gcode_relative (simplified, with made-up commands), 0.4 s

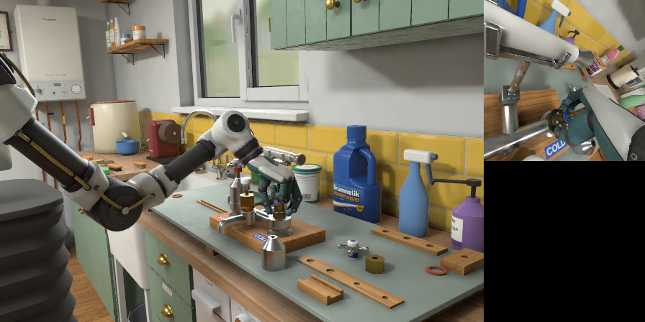R 579 -259 128, 0 0 -100, 62 -78 0, 30, tips 15 24 124, 24 69 125, 6 69 125, -10 40 63, -21 40 56. Base. Camera -68 -944 416, 61 77 -18, 78 -63 -4

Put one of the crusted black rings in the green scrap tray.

G91 G1 X0.0 Y-0.6 Z36.9 A0.0 B0.0 C0.0 S15.8
M100 (ring) 0.1 -0.2 -2.6
M100 (little) -0.6 -0.1 -1.7
